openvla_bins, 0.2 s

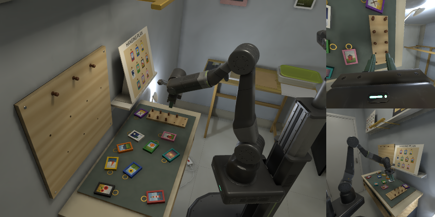R 50 -29 1366, -10 57 81, 28 -77 58, 29. Base. Camera 953, 6 -81 -59

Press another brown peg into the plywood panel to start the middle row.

142 139 160 103 134 124 68 128 128 128
